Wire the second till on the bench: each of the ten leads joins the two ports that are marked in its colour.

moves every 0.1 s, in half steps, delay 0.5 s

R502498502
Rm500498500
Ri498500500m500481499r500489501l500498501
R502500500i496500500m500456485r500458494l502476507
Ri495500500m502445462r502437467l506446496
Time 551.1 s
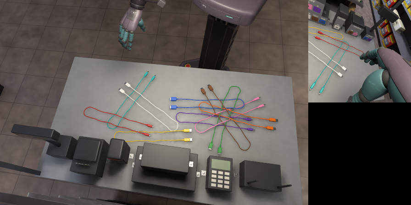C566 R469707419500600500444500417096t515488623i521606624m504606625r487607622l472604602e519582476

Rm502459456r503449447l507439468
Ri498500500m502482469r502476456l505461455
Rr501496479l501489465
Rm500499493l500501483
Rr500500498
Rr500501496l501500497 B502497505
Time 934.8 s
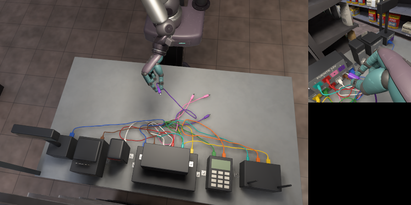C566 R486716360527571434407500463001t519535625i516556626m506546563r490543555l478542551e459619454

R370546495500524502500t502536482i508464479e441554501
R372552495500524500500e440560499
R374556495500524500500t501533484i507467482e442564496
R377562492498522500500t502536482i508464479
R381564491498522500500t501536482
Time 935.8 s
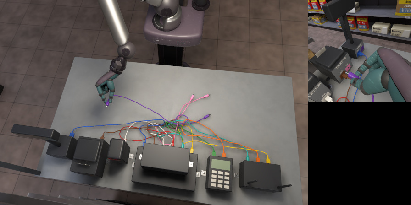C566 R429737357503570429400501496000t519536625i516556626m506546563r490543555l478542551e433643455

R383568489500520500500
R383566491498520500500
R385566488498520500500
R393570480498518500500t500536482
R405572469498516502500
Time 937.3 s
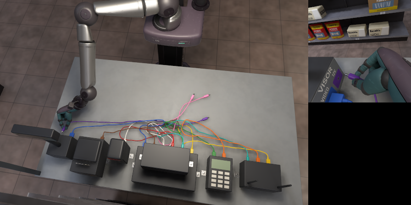C566 R369778341479568430405501530000t515536625i516556626m506546563r490543555l478542551e419686435

hold
hold
R504496501
hold
hold
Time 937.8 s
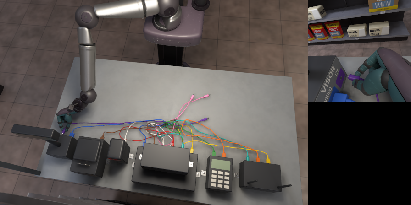C566 R369778340478568430405501530001t514535625i516556626m506546562r490543555l478542551e419687434

hold
R502496500504494499500t503519493i503481492m500499501
R502494498508490498500
R499490496514486499500
R501490496518484498500
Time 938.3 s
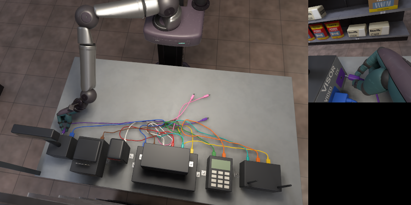C566 R369778340478568430405501530001t514535625i516556626m506546562r490543555l478542551e419687434

R501490496516484499500
R502492498514486497500
R500494500t504520493
hold
R502496500
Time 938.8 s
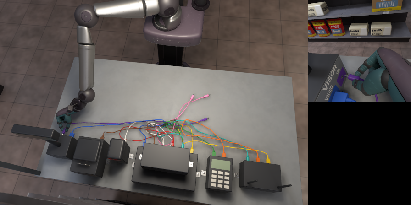C566 R369777339484573434403500524001t514534625i516555626m507545563r490543555l478542551e420683433

hold
hold
hold
R502498502504498501500
R502498502508494500500
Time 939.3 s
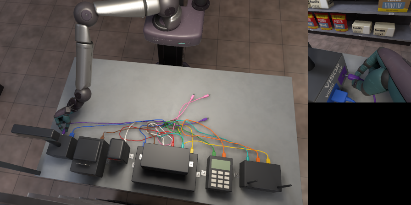C566 R369777339489577438402500518001t515534625i516555626m507545563r490543555l478542551e421679431

R500498500510492500500
R500498500510494498500
R500496500508496498500
hold
hold
hold
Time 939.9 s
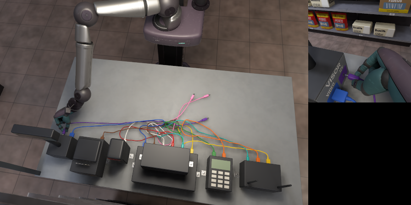C566 R369777339490580440401499515001t516534625i516555626m507545563r490543555l478542551e421678430

hold
R502498500502500500500
R500498498506500499500
R499498496
R501498494
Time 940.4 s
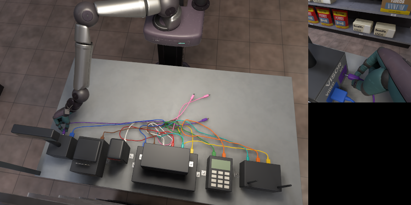C566 R369777339492582443401499513001t516534625i516555626m507545563r490543555l478542551e422676428

R501498494
R501498494
R501498494
hold
R503498495t504522492i504480492
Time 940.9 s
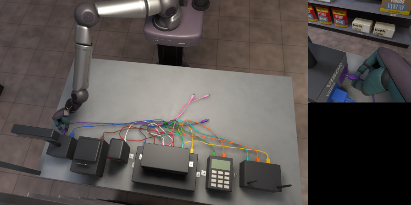C566 R369777338492583445401500513001t516534625i516555626m507545563r490543555l478542551e423676426

Rt504525491i504477490
Rt505529488i505474487
Rt506532486i506470485
R503498497500500500500t506534484i507467482
Rt507537482i508465480
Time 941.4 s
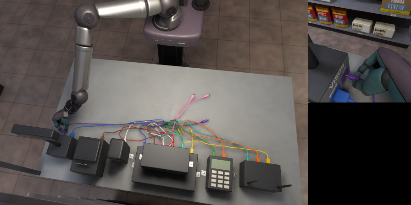C566 R369777337492583445401500513001t515534625i516555626m507545563r490543555l478542551e424676425

Ri508465480
hold
R503496495
R505496493
R504496489
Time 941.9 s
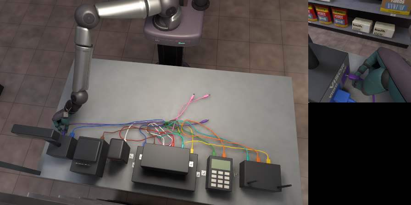C566 R369777337492584446401500514000t515535625i516555626m507545563r490543555l478542551e424676424

R505496487
R505496487
R506496489
hold
hold
R507496486
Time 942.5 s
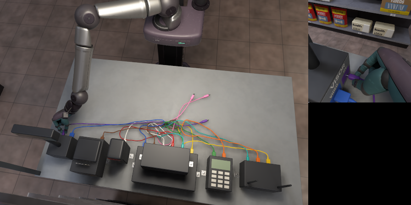C566 R369777336492584446401500514000t515535625i516555626m507545563r490543555l478542551e424676424

R509498484
R509498484
hold
R509498486
hold
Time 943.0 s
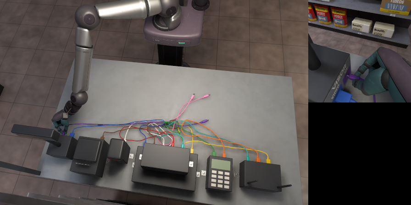C566 R368777336492584446401500514000t515535625i516555626m507545563r490543555l478542551e424676423

hold
R511498483
R512500479
Rt509536482
R510500481
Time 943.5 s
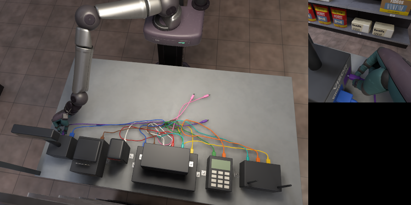C566 R369777335492584446401499514000t514536625i516556626m507545563r490543555l478542551e424676423

hold
hold
R509498492
R507498496
R504498501
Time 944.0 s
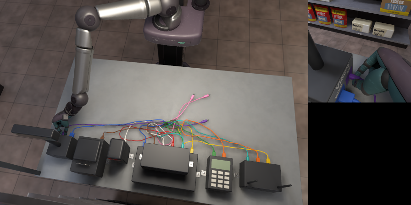C566 R369777334491584446401499514000t515536625i516556626m507545563r490543555l478542551e425677422

R503498505
R503498505
hold
hold
Rt504528488i506472487
Rt501510497i502490497
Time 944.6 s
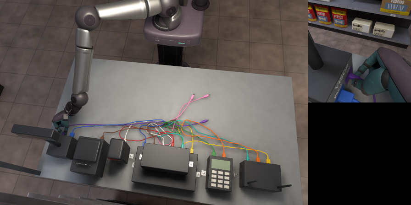C566 R369777335492584446401499514000t516536625i516556626m507545563r490543555l478542551e424676423

Rt500499500i500501500
Rt500497500i500503500
Rt500495499i499504499
Rt499490499i499511498m500498503r500498504l500498504
Rt499493500i499510499m500499507r500499503l500499503
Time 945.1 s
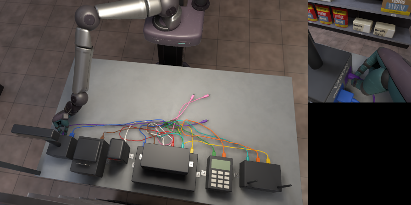C566 R369777335492583445401500513000t517535625i516556626m507545563r490543555l478542551e424676423

Rt498497500i499506500m500499505r500498507l501498506
R503494503i500500501m500500503r500499503l501500503
R504480518i500498500m500500502r500497504l500500503
R510458535t500501500r500498503l500500502e497462533
R520434555m500500502r500500504e500434555
